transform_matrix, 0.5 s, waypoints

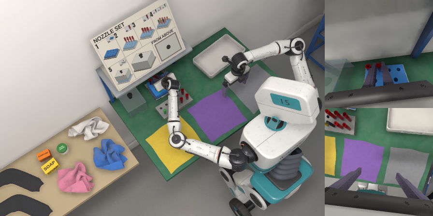R 371 -24 175, 0 0 -100, 0 -100 0, 128. L 763 243 69, 77 0 -64, 0 -100 0, 18. Base. Camera -244 720 1763, 42 -20 -88, -58 -81 -9
right matrix: 1.000 0.000 0.000 0.371 0.000 -1.000 0.001 -0.024 0.000 -0.001 -1.000 0.175; gripper: 0.128
left matrix: 0.642 0.002 0.766 0.763 0.001 -1.000 0.002 0.243 0.766 -0.001 -0.642 0.069; gripper: 0.018
base: 0.000 0.000 0.000

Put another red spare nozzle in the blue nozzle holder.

left matrix: 0.639 0.001 0.769 0.762 0.000 -1.000 0.001 0.243 0.769 -0.001 -0.639 0.065; gripper: 0.033
